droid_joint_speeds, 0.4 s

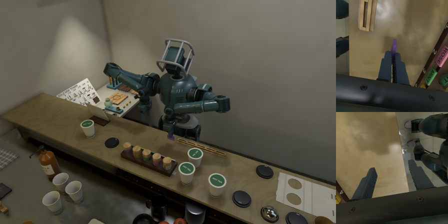R joints 132 39 -113 136 -63 73 -4, 280 -126 111, 0 0 -100, -100 0 0, 60. L joints 120 36 -110 117 -68 79 -15, 372 117 102, -2 1 -100, 100 0 -2, 5. Torso joints 503. Base. Camera 1341 615 1063, -72 -38 -58, -46 89 -2

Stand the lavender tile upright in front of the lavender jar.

[0.00, 0.00, 0.00, 0.00, 0.00, 0.00, 0.00, 0.45, -0.19, -0.71, 0.13, -0.84, 0.08, 0.08, -0.09, 1.00, 0.000, 0.000, 0.000, 0.000]
